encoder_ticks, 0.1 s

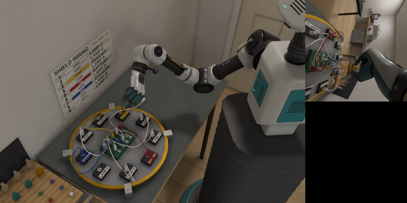R joints 27 19 108 72 -92 -100, 541 -155 261, 69 31 -66, -38 92 3, 9, tips 15 30 124, 16 65 125, 6 43 74, -10 40 66, -21 39 59. Torso joints 434. Base. Camera 484 681 1142, -5 -69 -72, -100 7 0
2359,2266,3274,2871,996,911,9,15,30,124,16,65,125,6,43,74,-10,40,66,-21,39,59,434,0,0,2048

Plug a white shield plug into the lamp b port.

2329,2267,3330,2786,1040,1028,10,15,29,124,16,66,125,6,44,74,-10,41,66,-21,39,59,434,0,0,2048
